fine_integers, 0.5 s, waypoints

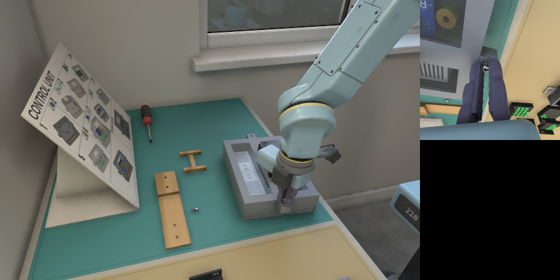R 480 -96 68, 0 1 -100, -38 92 1, 7. Base. Camera 738 264 495, -21 -80 -57, -97 25 1
48016,-9621,6835,-6152,30765,110,743,0,0,0

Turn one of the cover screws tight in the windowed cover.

48275,-9666,6725,11965,29120,85,3,-4,47,1
